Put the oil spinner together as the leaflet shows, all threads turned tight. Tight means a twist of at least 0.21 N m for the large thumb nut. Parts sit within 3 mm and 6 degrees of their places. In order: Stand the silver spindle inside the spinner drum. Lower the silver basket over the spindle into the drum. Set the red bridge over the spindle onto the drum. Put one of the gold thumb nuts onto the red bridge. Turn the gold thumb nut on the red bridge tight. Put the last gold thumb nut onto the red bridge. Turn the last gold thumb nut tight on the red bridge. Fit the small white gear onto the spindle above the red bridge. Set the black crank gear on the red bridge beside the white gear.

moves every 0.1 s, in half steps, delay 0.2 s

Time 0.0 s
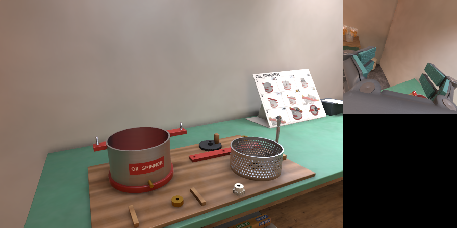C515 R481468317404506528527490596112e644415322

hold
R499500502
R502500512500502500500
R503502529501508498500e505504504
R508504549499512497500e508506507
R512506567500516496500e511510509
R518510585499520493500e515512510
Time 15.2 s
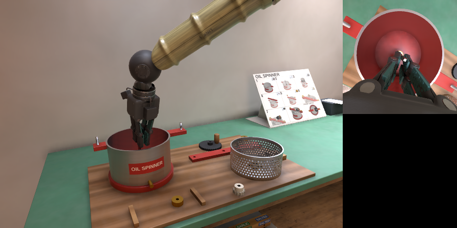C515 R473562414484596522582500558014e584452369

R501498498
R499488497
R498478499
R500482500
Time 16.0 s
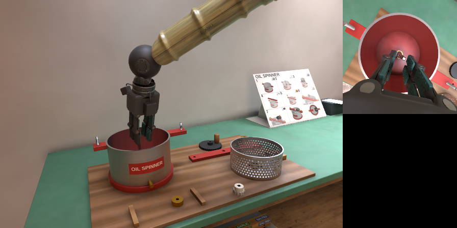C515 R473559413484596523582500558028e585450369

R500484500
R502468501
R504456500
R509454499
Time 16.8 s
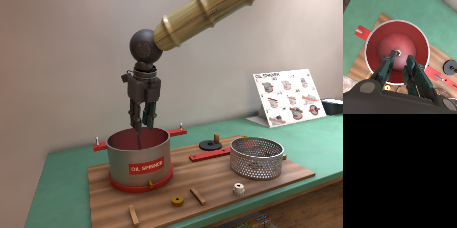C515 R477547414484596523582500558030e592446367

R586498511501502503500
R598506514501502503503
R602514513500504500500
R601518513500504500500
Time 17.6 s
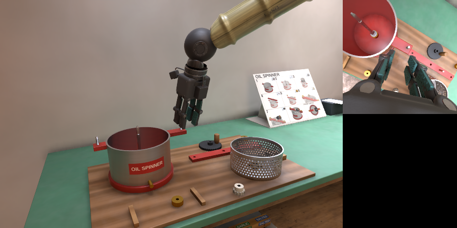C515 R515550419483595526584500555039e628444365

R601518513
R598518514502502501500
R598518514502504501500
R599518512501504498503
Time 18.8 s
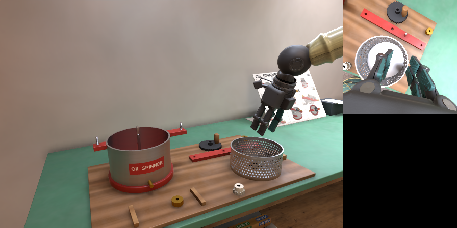C515 R580562428482593531587501550044e686465350

R510510502
R503506499
R500502500500502500500
R498500499
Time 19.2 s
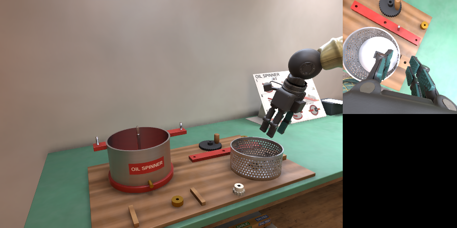C515 R585565429482593531587500550044e688467349

hold
hold
hold
R499510497500500500493
R497524497500500500484
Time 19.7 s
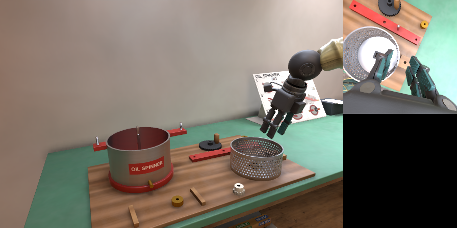C515 R585565429482593531587500549044e688467349

R497536497
R494540498
R497534497
R498524499
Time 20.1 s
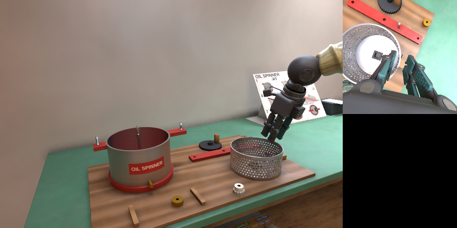C515 R584572428482593531587500549028e686469352

R499514497
R499506497500500500497
hold
R500498500500500500473
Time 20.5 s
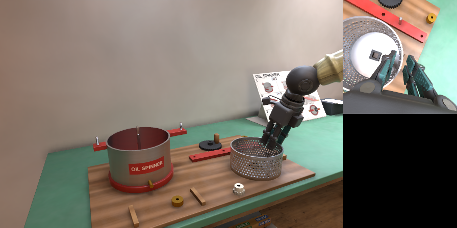C515 R584577428482593531587500549028e685469353

hold
hold
hold
hold
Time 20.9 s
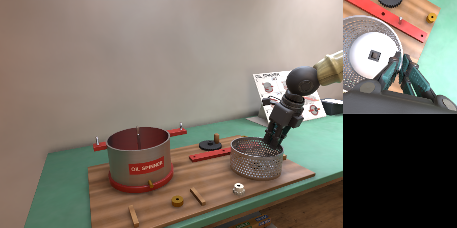C515 R584577428482593531587500549007e685469353

hold
R498488499
R494476500
R482464497
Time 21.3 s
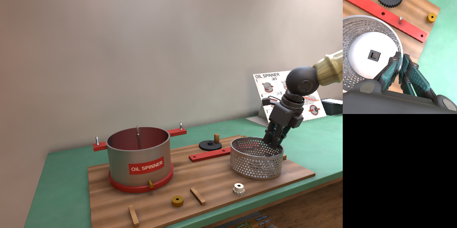C515 R584575428483593531587500549006e685469353

R469454496
R452438496
R439426497500502500500
R432418496
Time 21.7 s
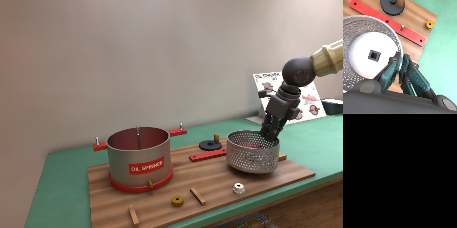C515 R577566428483593531587500549006e681463353

R428416497499502502500
R428416497499502502500
R430418498
R426420496500502500500
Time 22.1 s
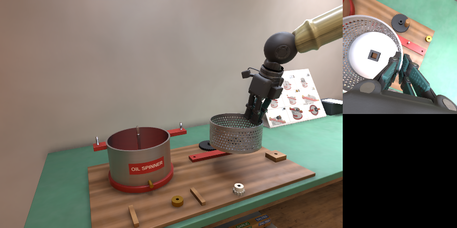C515 R562549428484594531588499547006e669451354

R421424494
R413436495499502502500
R406448497501504503500
R400464496502504501500
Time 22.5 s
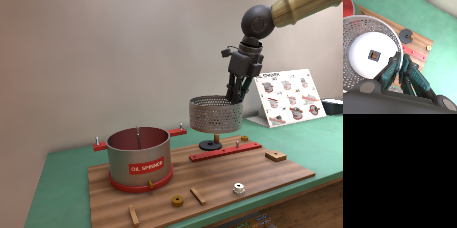C515 R545533427485594531589499546006e654441355

R394478496500502500500
R392488495499502502500
R394494496501502503500
R394496496502502501500
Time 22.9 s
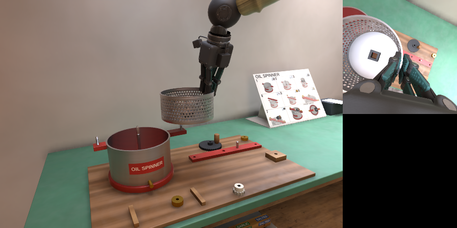C515 R522527426486594532590498544006e632435358

R395498494500502500500
R405502494499502502500
R420508496501502503500
R441508498501502503500
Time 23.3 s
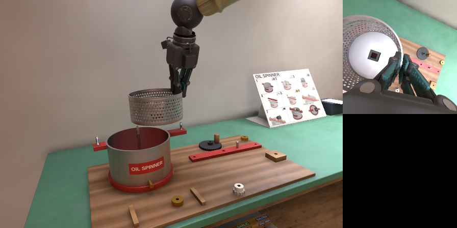C515 R499528425488594532591498542006e610434360

R460506499
R477502499
R489500500
hold
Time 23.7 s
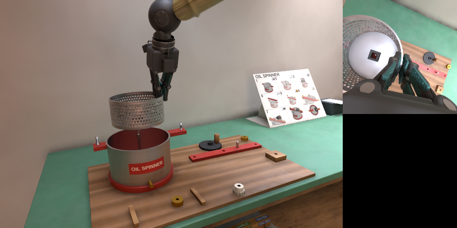C515 R489530425488594533591498541006e600436361

hold
R501498498
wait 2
R501510498
R501524496499502502500
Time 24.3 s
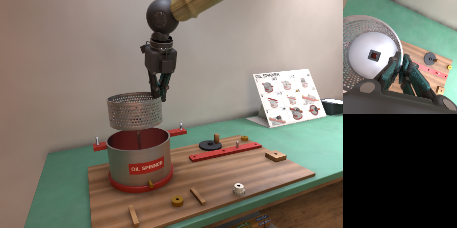C515 R488530425487594533591498541006e600436361

R501538496500502500500
R497550497501500498500
R495564496502500494500
R493572495506500491500
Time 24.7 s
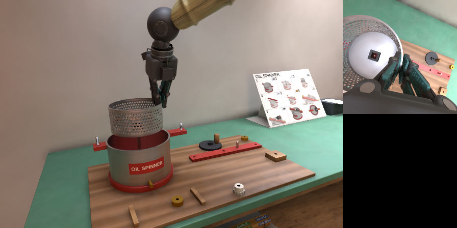C515 R488538425488594533592497540006e597438363

R493570495505500493500
R496562494501500496500e464516505
R501544498
R501528498
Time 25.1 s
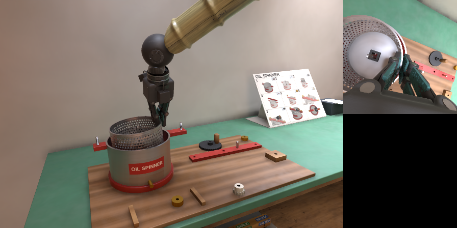C515 R487554424494593536591490540006e588442364

R501512498
hold
hold
hold
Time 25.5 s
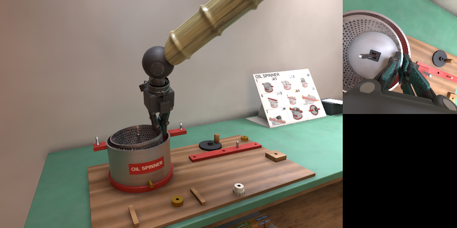C515 R487558424494593536591490540006e586443364

R500498500
hold
R500498500
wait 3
R500500500
R500502500
R499506497
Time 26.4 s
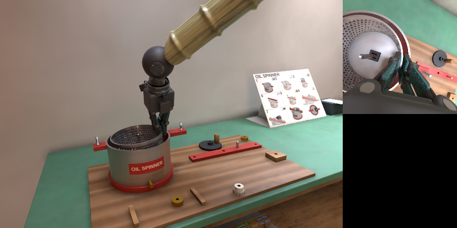C515 R487558424494593536591490540006e586443364

R499508497
R501508498
R501508498
R500508500
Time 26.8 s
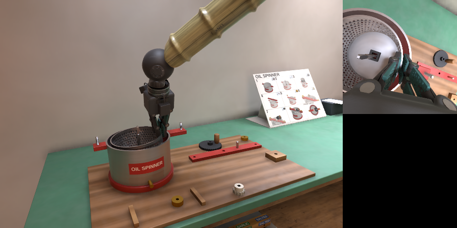C515 R487560424494593536591490540006e586444365

R500508500
R499508497
R499508497
R498508499
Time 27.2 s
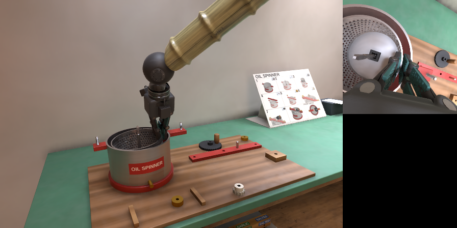C515 R487563424494593536591490540006e585445365

R500504500
hold
R501498498
hold
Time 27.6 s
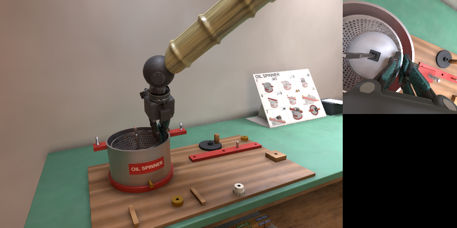C515 R487564424494593536591491540006e585446366

hold
R498498499500498500500
R498500499501498498510
R495500496500500500507
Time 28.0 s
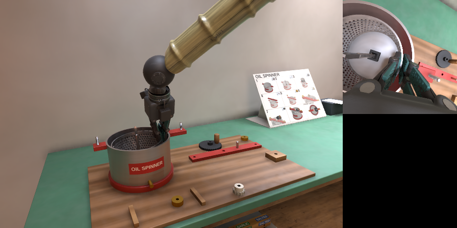C515 R487564424494593536591491540006e585446366

R495494496
R498484499
R500470500
R500460500
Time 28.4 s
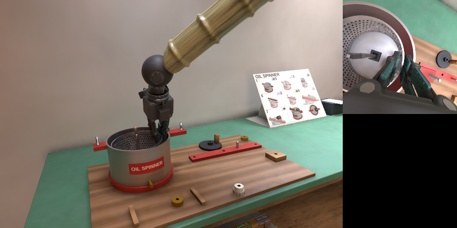C515 R486562424494593536591491540014e585445365

R501462498
R501480498
hold
hold
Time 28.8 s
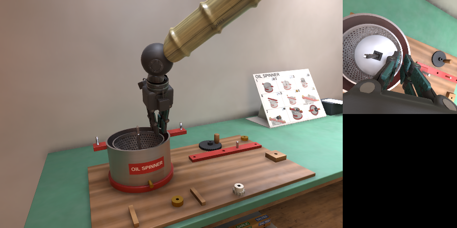C515 R487555424494593536591491540014e587443364

hold
hold
R498498499
R498498499
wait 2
R510488502500494500503
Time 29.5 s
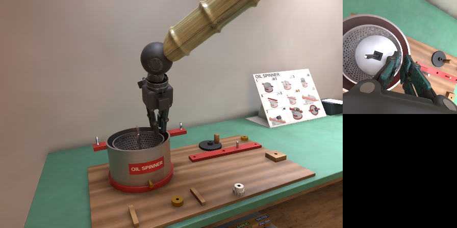C515 R486556424494593536591491540014e587443364

R519476507500488500509
R530464512499480502500
R538458513497474501505
R539464516497472501500
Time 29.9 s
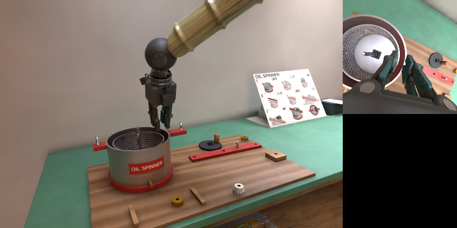C515 R490551425490593535587491548023e595442365

R541474516497472501509
R550486520497466501500
R561494525497460501510
R567504527497456501500
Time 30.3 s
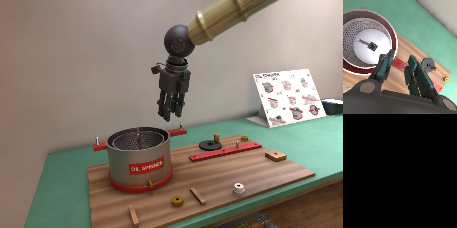C515 R500545429482593531574492567037e613445368

R567512527497454501510
R565522526497454501500
R565528526496454500507
R567538527496454500500
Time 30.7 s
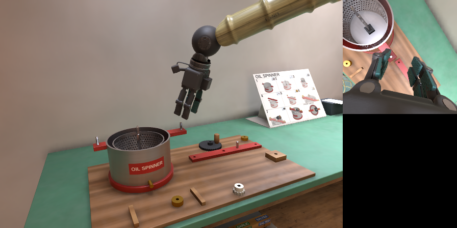C515 R515547435472594521546494588055e634457372

R566544529498454499500
R567552527498454499500
R566556524496454499500
R566562524496454499500
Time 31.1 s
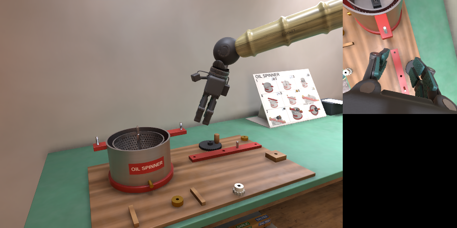C515 R530557442467594507513497599062e647473375

R565560526496456499500
R557554523498462499500
R549544518498468499500
R532532511498478499500
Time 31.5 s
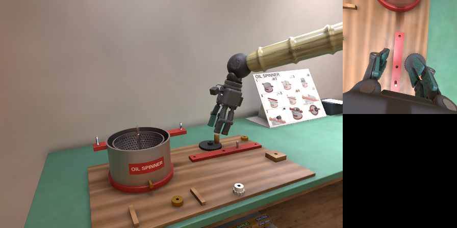C515 R544570447468594494480499598062e653485377

R517524507501488498500
R506514502501494498500
R501508498
hold
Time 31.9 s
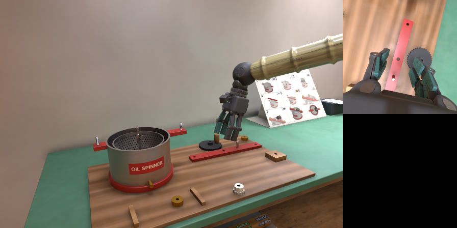C515 R549576449469595489468500595062e653489377

hold
R498498499
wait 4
R503512499501500503490
R506526500500500504482
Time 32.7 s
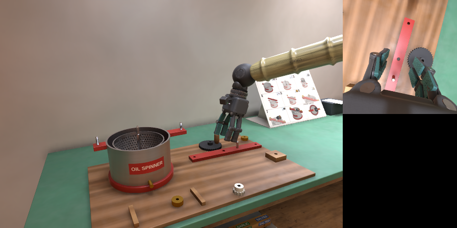C515 R549577449469595490469500595062e653489378

R511536500499500504500
R508538501499500504500
R504536500
R501530498
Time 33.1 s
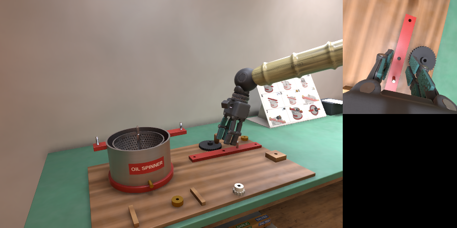C515 R551583450467594489469500595044e654493378

R499520497
R498508499
R500502500
hold
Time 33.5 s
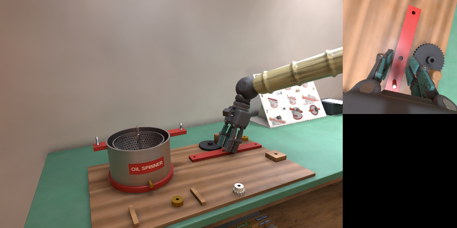C515 R551589450466593489468500595044e653495378

hold
R499500497500500500480
hold
hold
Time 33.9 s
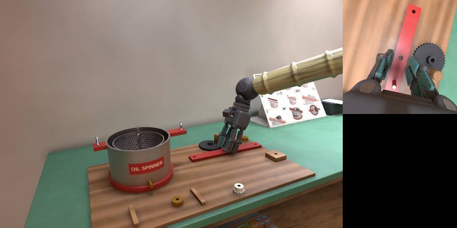C515 R551589450466593489469500595036e654495378

hold
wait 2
R498482499
R498464499
R494436498
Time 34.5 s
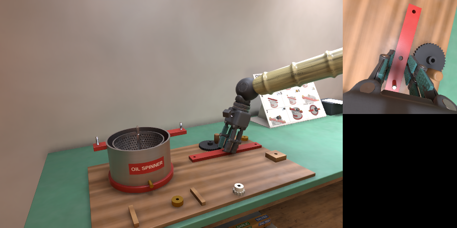C515 R551588450466593489469500595036e654495378

R491414494e506464491
R488400493e504458491
R485392494e502458490
R483390493
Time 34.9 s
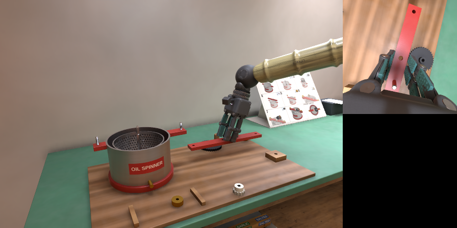C515 R550572449466593489469500595036e655488376

R480392490
R467398485
R450410480
R426434470500498500500
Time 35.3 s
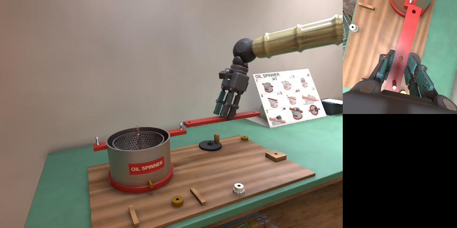C515 R545549447466593489469500595036e654479375

R409458463
R402480460500498500500
R402494460
R401500458499498502500
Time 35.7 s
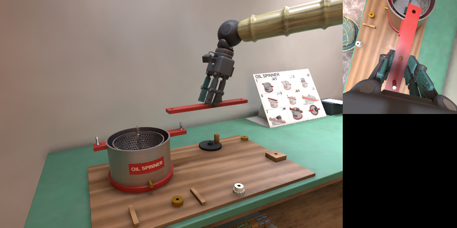C515 R527539440467594489467500595036e643473376

R401500458
R400498460500498500500
R402498460e424486506
R402502458e423486503
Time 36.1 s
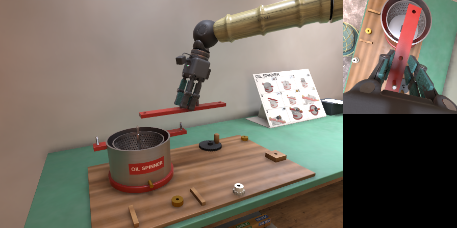C515 R505539431467593488466500594036e627470379

R404502459501498503500e426490502
R415506466
R430510472
R447512476500498500500
